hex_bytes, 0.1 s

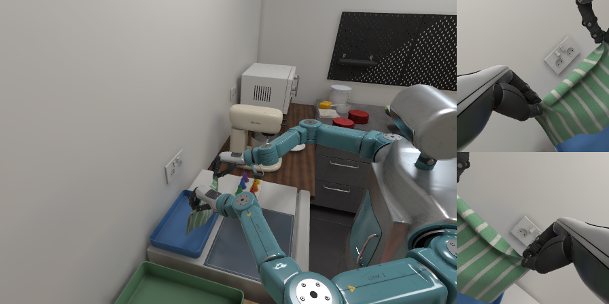R -34 573 788, -53 84 11, -82 -54 18, 0, tips 15 36 125, 22 49 125, 5 51 125. L -91 572 602, -45 84 30, 70 54 -47, 0, tips 13 -37 125, 20 -51 126, 5 -49 125. Base. Camera 776, 1 51 86, 100 -2 0

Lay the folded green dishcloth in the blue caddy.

7DA8A38BC77A7FD7FDFE68008008008008008008008008007BB7558B989580A7FAFFF800800800800800800800800800800800800
